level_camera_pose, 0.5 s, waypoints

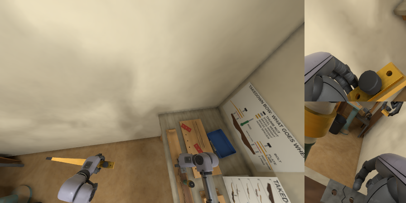R 202 862 35, 1 100 0, -100 1 2, 18, tips 15 23 109, 23 68 110, 5 44 64, -12 42 57, -28 39 52. L -323 794 33, 0 100 0, -8 0 -100, 33, tips 14 -24 124, 23 -71 125, 5 -71 125, -12 -43 56, -28 -40 51. Base. Head 0 58. Camera 968, 0 85 53, 100 0 0
R551715259501600500400501502018t500500500i500500500m500500500r500500500l500500500 L419699258500600500492500400033t500500500i500500500m500500500r500500500l500500500 B500500500 E500500

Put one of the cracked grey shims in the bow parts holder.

R571712258500600500401500489003t501505499i500495498 L419698258500600500492500400018t502479494i499510498m500511497
